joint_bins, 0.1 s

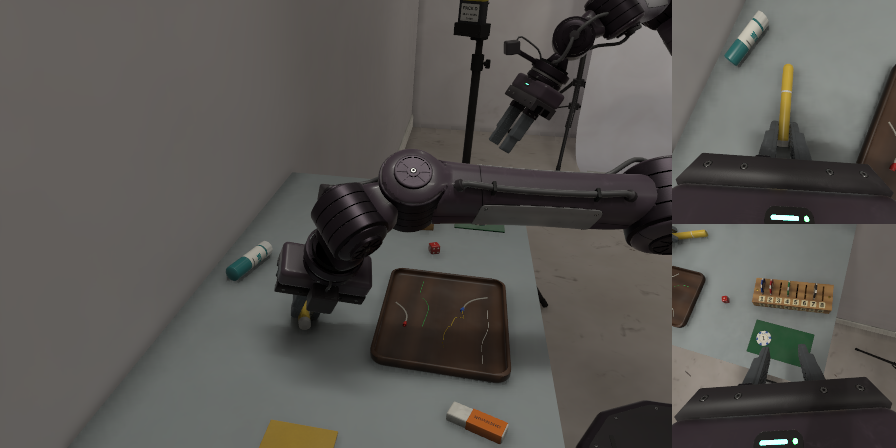R joints 149 36 -116 112 -64 23 -31, 508 -98 138, 47 17 -87, 35 -94 0, 40. L joints 104 20 -146 17 -31 70 -121, 767 339 20, 36 -38 -85, -92 -31 -24, 15. Torso joints 454. Camera 591 947 462, 19 -87 -44, -98 -22 0

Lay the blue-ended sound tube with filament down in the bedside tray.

128 128 128 128 128 128 128 93 128 128 128 128 128 128 128 70 128
